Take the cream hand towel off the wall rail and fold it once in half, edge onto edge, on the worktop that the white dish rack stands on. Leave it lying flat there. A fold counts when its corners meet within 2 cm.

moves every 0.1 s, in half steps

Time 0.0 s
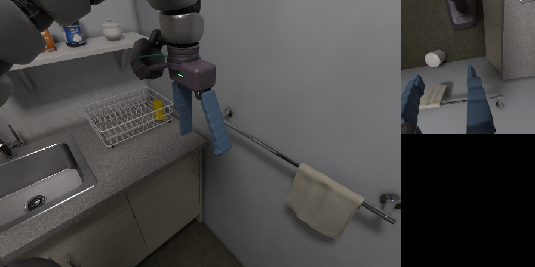C538 R491581349500600499434501575116e450503309

R498496498
R498492498
R498478498e502482502
R498462500e500464500
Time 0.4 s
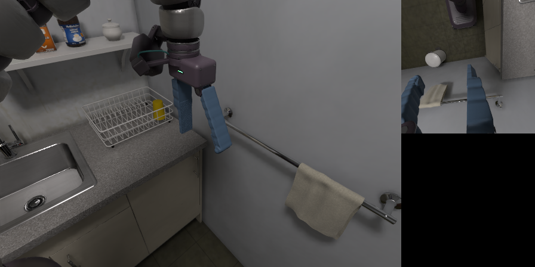C538 R491578349500600499434501575116e450502310

R498450500e500456502
R498448498e502458502
R498452498e504460499
R498466498e497462506
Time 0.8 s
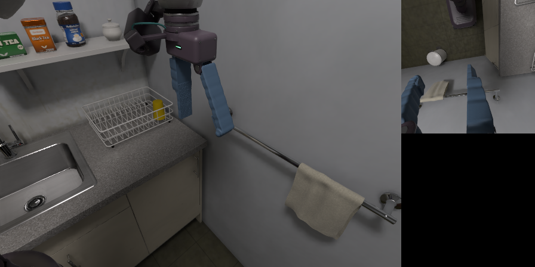C538 R492566349500600499434501575116e448492311

Re514480490
R498500500e519494483
Re518498479
Re518496481
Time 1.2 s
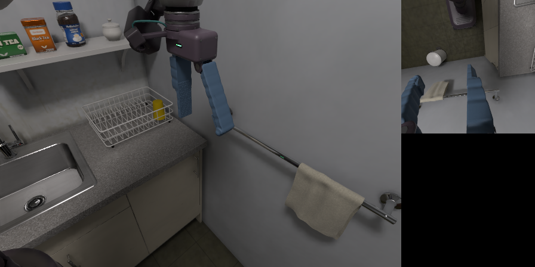C538 R491567349499600499434500575116e448490312

Re518496483
hold
hold
R505510493496498499497
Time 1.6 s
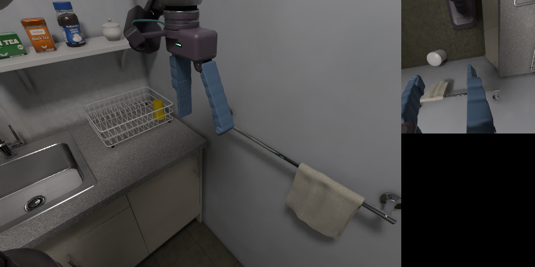C538 R492567349500600499434501575116e447490312

R516524483490496498490
R530544473482494497500
R539558465476490497491
R547570456470488496500
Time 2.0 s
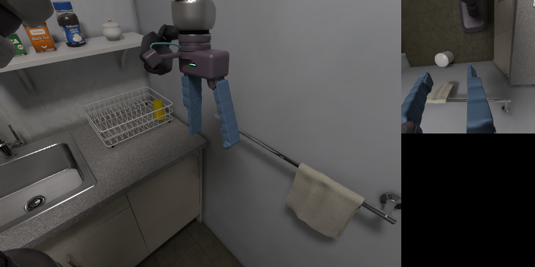C538 R499578343501599484430512570097e452495317

R552578451468488496492
R555582449467488494500
R556576452467486494493
R549562458467482494500
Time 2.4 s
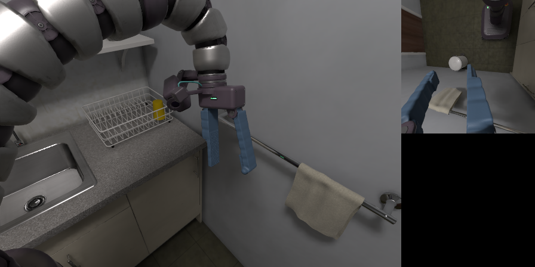C538 R511596333506592461424530557082e459509328

R541550467468480496492
R536542470468478496500
R534540472470478496493
R536542472468478496500
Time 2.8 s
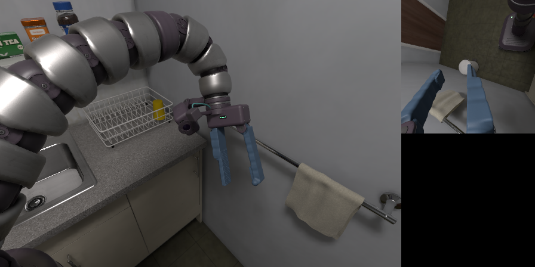C538 R519606327516580442417542536067e463522337

R537538475468478496493e509566540
R539538479468478496500e507566540
R538534485470478498494e509562538
R534526492472478499500e504560533
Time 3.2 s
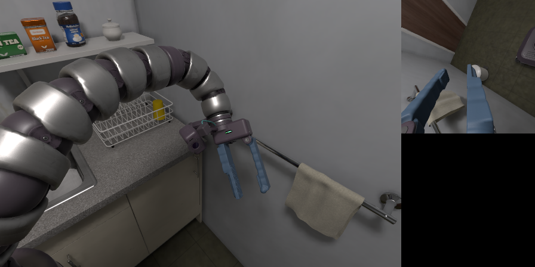C538 R527614323527565429413548511054e465536345

R533524496469476500495e502564533
R533518500472474499500e496558532
R532520502471474501493e496558530
R533520506471476501500
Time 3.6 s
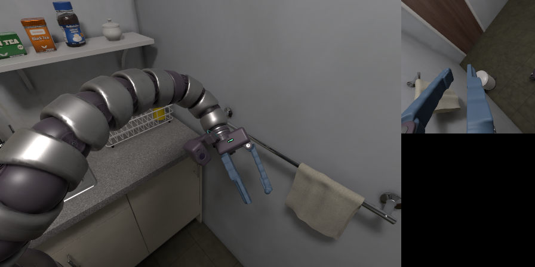C538 R535620324540548422413547485042e465550351

R535518511471476501494
R535520511471474501500
R534518513471474501500
R537520519471474501500e500564520
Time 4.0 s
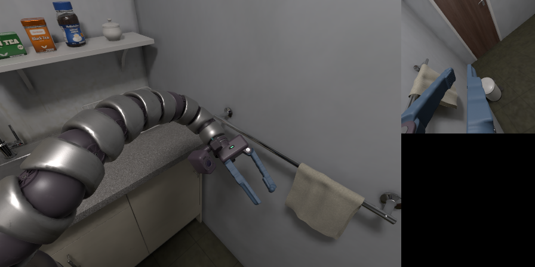C538 R543624327554532422418540459036e465564355

R542526526473474503500
R543528533473474503500
R544528535473474503500
R545528541471472503500
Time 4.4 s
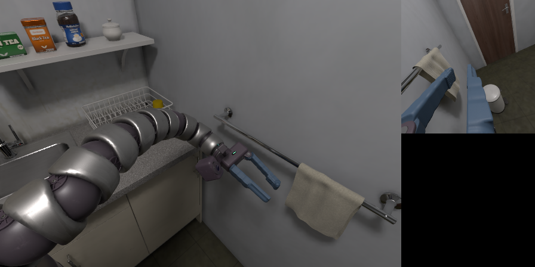C538 R552631335567517428426527438036e467579358

R543528541473474503500
R543528541473474503500
R543528541473472503500
R540526538475474503500
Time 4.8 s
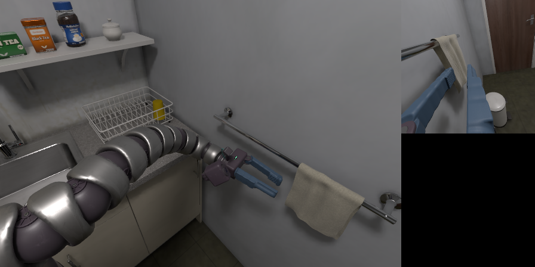C538 R562638344579505439439511421036e469594360

R536522533477478504500
R528516526483482503500
R517508516490486500500
R507502505
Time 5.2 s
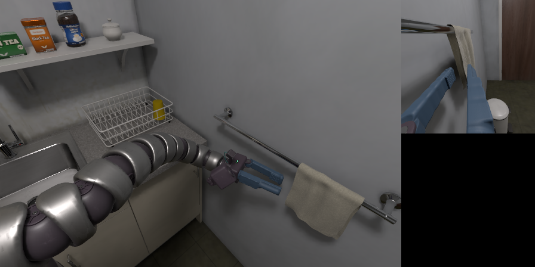C538 R567642349585499448448500415036e470601359

R502498500498498500500
hold
hold
hold
hold
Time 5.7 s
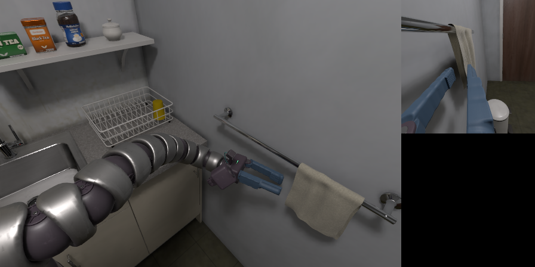C538 R567642349585499448448500415036e470602359

R498494498
R499492496
hold
hold
hold
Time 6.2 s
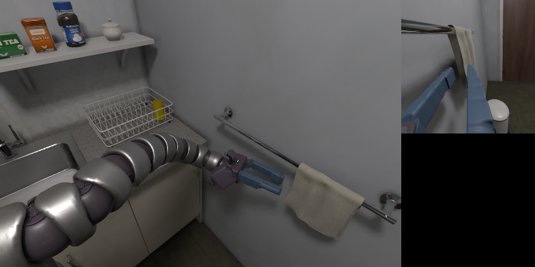C538 R567641349586499448448500414036e470601359

R507498487
R515498476
R520498469
R523496468
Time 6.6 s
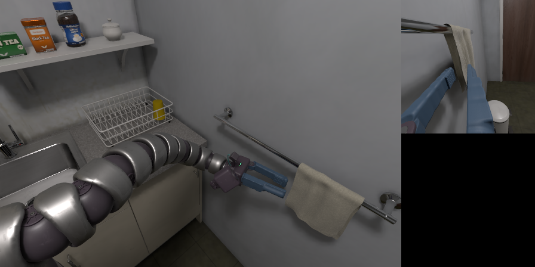C538 R570641345585499448448500415036e472600357

R522496470
R520498471500498500497
R522498472502498500497
R526498470502496500495
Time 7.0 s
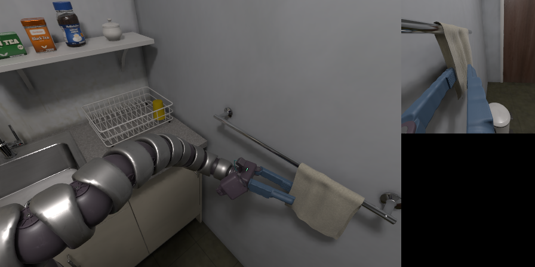C538 R575641339586499449449500414033e476599354

R535498468500492502500
R544496464500488502497
R546494462500486500500
R545494466500486500500
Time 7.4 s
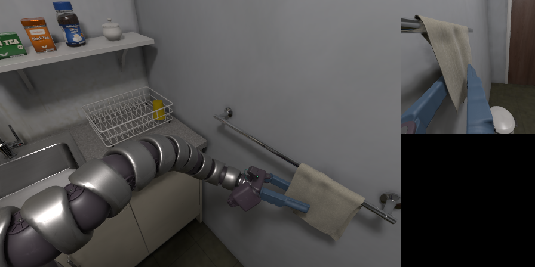C538 R584641333590499456456500410028e482596347

R536496470500490500500
R525498478502492500500
R512498490
R503496494500498500500
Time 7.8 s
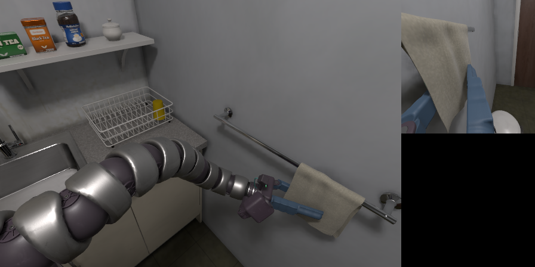C538 R591641328592499461461500408028e486595341

hold
R496496499500500500472
hold
hold
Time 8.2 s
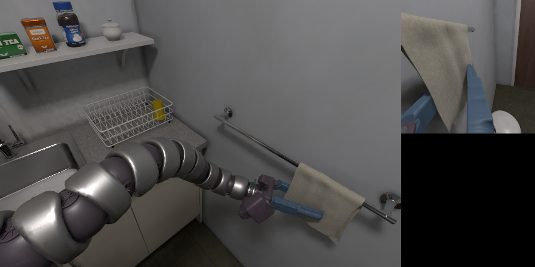C538 R590641328592499462462500408016e486594341

hold
hold
hold
hold
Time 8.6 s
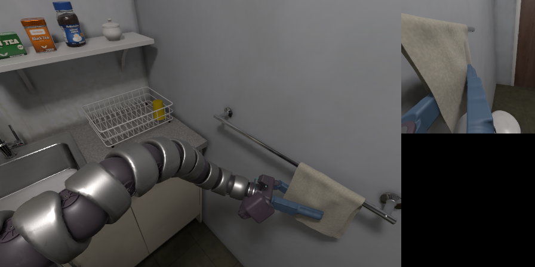C538 R590641328592499461461500408002e486595341

hold
hold
hold
hold
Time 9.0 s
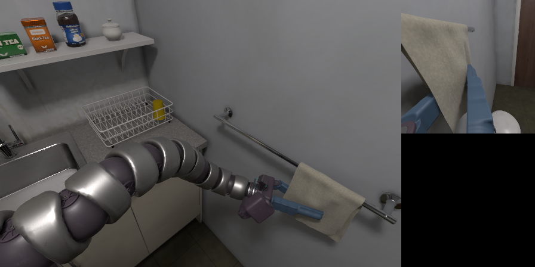C538 R590641328592499461461500408002e486595341

R498496500
R498496502
hold
hold
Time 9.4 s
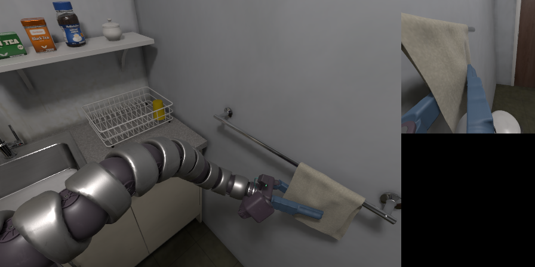C538 R590641328592499461461500408002e486595341

hold
hold
hold
hold
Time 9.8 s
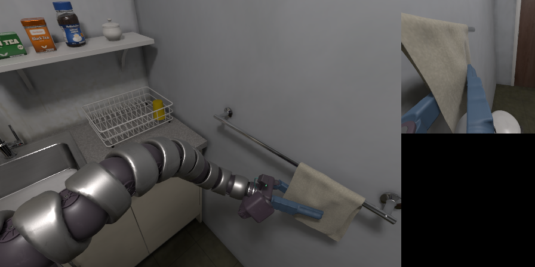C538 R590641328592499461461500408002e486595341

hold
hold
hold
hold
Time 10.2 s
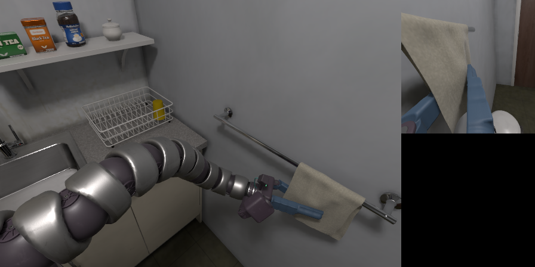C538 R590641328592499461461500408002e486595341

hold
hold
hold
R498508500
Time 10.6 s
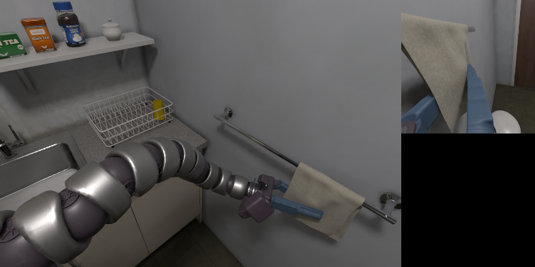C538 R590641328592499461461500408002e486595341

R498522500
R498536500
R498540500
R498536500e507542485
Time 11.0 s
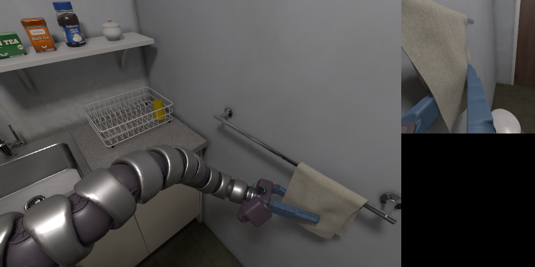C538 R590649328592499461461500408002e487602340

R498528500
R498516498
R498500500500498500518
hold
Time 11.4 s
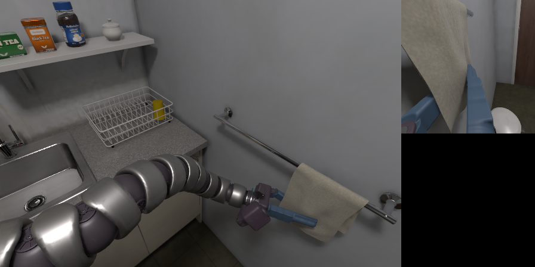C538 R590653328592499462462500408003e487606339

hold
hold
R498494500
R498480498500502500500
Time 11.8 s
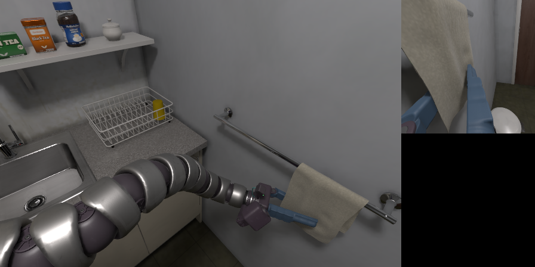C538 R590653328592500462462500408020e487606339

R501464496500504500500
R501442496500506500500
R501424494500506500500
R503414494502500500500
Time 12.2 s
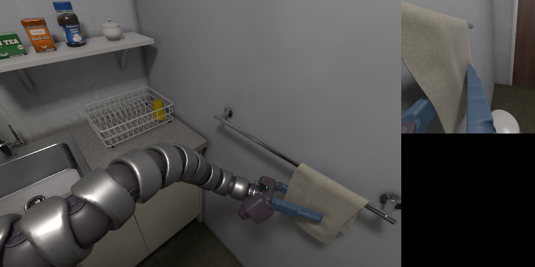C538 R591642327591500459459500409020e486596341

R503416493502496502500
R502432492502496500500
R501456496502498500500
R500474500
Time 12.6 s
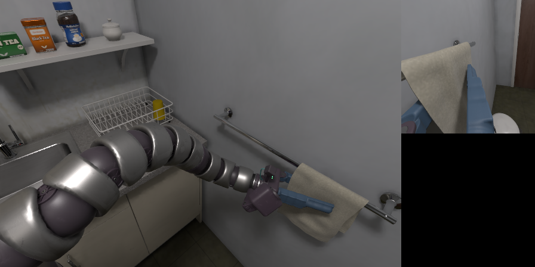C538 R592628326592501462462501408020e484582340

hold
R498496500500500500500
R498496500500500500480
hold
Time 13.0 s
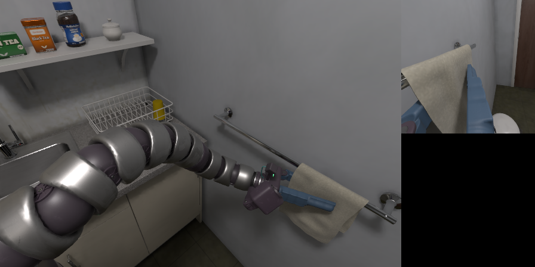C538 R592627326592501462462501408019e484581340

hold
hold
hold
hold
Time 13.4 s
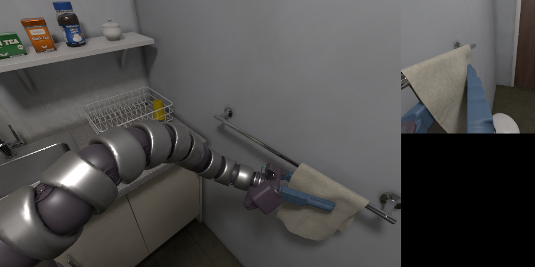C538 R592627326592501461461501408002e484581340

hold
hold
hold
hold
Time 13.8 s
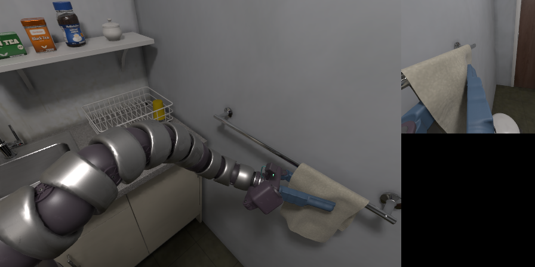C538 R592627326592501461461501408002e484581340

hold
hold
hold
hold
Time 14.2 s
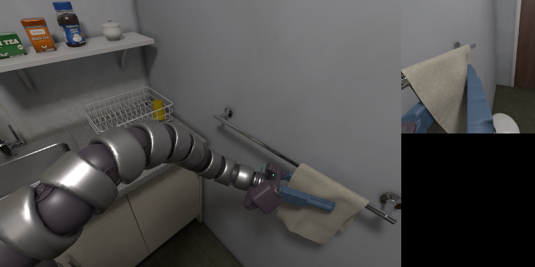C538 R592627326592501461461501408002e484581340

hold
hold
hold
hold
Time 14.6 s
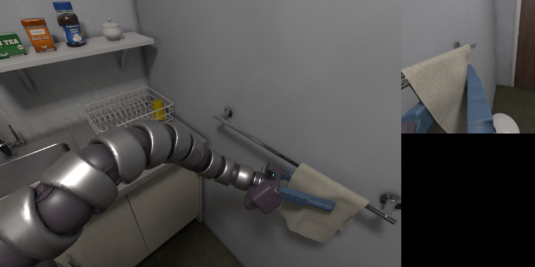C538 R592627326592501461461501408002e484581340

hold
hold
R489488492498496502500
R479476484493494505500
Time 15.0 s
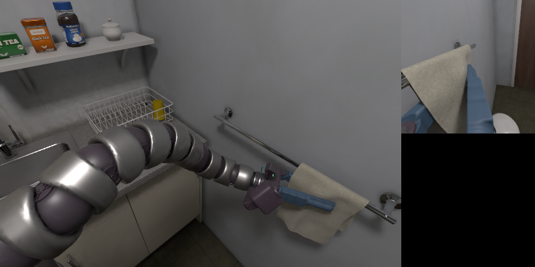C538 R592627326593501463463500407002e483580340

R465458471488490510500
R458442465485488513500
R459420468488494512500
R469404480495500507500
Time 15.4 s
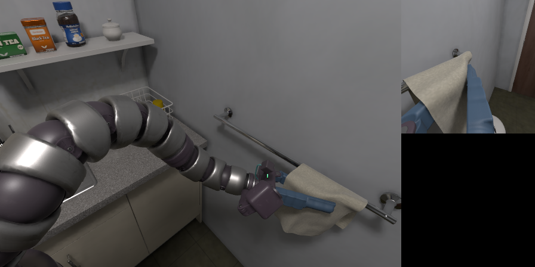C538 R584615320596505471472488405002e471565338

R476394495499504504500
R484390501
R487388504
R487390502500502500500
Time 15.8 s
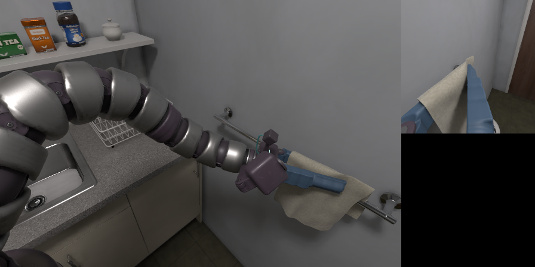C538 R581592320595507470471487405002e463546337

R485388501
R485392501
R488388500498502498500
R485394503
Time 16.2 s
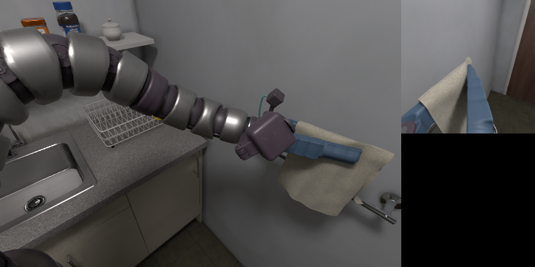C538 R578569320595507468469486406002e456529332

R477404516500500500500
R462422527498496500500
R451478545498490500500
R441526562496484499500
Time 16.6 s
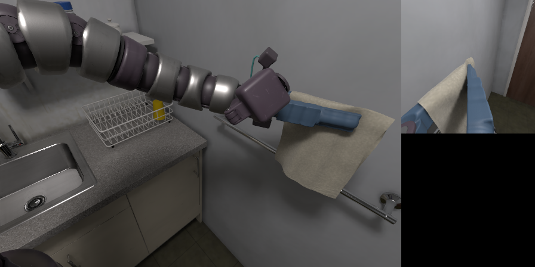C538 R571555326596507472473486405002e447519330

R440550568496482501500e444530538
R438558568497484504500e446530536
R438560568499484504500e446536536
R440558566497484504500e447540535
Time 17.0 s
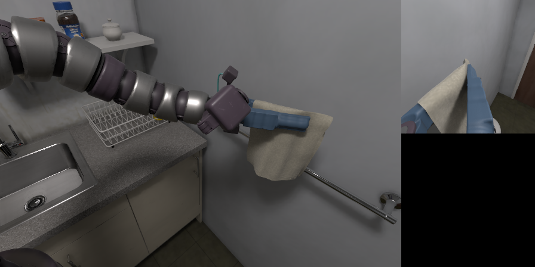C538 R558567342599506485486483402002e433527338

R440560566497484504500
R440558566497484504500
R440558568497484504500
R440558566497482504500
